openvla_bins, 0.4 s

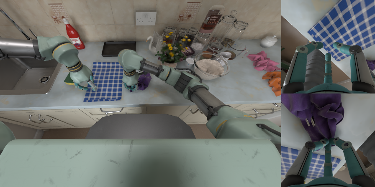R -55 -35 662, 0 49 87, -18 86 -49, 0, tips 0 -6 146, 8 6 147, -5 3 145. L -280 -39 579, 0 50 87, 10 -86 49, 32, tips 0 24 147, 20 -12 146, -21 -12 146. Base. Head 0 60. Camera 1484, 0 -50 -87

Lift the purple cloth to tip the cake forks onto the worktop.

129 125 124 128 128 128 90 128 128 128 128 128 128 128 128 128 128 128 128 128 128 128 59 128 128 128 128 128 128 128 128 128 128 128 128 128 128
